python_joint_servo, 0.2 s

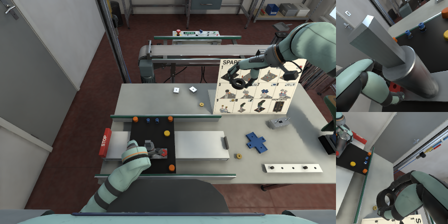R joints 47 72 -38 105 118 -74 -3, 459 -251 341, 0 0 -100, 50 87 0, 38, tips 13 13 104, 18 63 105, 3 64 105. L joints -8 10 -41 120 6 -113 108, 293 128 92, 0 -7 -100, -81 -58 4, 26, tips 13 -19 104, 20 -58 105, 5 -58 105. Torso joints 377. Base. Head 0 54. Camera 75 -2 717, 57 0 -82, 0 -100 0
right.servo_j([0.822, 1.264, -0.669, 1.837, 2.067, -1.295, -0.049])
right.gripper.move(0.038)
right.move_thumb(0.013, 0.013, 0.104)
right.move_index(0.018, 0.063, 0.105)
right.move_middle(0.003, 0.064, 0.105)
left.servo_j([-0.143, 0.176, -0.707, 2.091, 0.110, -1.976, 1.883])
left.gripper.move(0.026)
left.move_thumb(0.013, -0.019, 0.104)
left.move_index(0.020, -0.058, 0.105)
left.move_middle(0.005, -0.058, 0.105)
torso.move(0.377)
base.move(0.000, 0.000, 0.000)
head.move(0.001, 0.948)

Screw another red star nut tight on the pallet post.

right.servo_j([0.825, 1.262, -0.670, 1.834, 2.067, -1.297, -0.047])
right.gripper.move(0.024)
right.move_thumb(0.014, 0.030, 0.101)
right.move_index(0.017, 0.053, 0.103)
right.move_middle(0.004, 0.058, 0.103)
left.servo_j([-0.044, 0.471, -0.813, 2.172, 0.258, -1.713, 1.647])
left.gripper.move(0.010)
left.move_thumb(0.014, -0.034, 0.100)
left.move_index(0.019, -0.051, 0.103)
left.move_middle(0.005, -0.051, 0.102)
